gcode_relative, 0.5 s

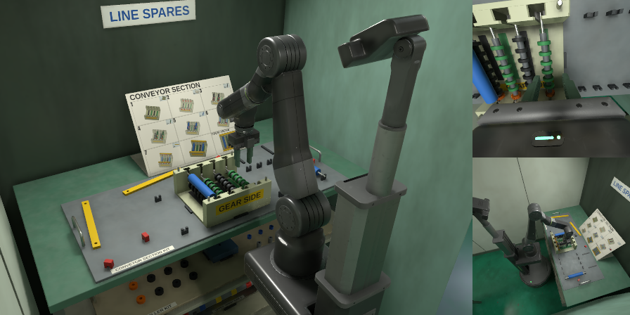R 476 -43 139, -2 0 -100, 8 -100 -1, 42. Base. Camera -639 606 873, 76 -42 -49, -48 -88 1

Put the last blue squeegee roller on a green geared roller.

G91 G1 X10.5 Y-119.6 Z-17.4 A0.0 B-0.4 C0.0 S42.0
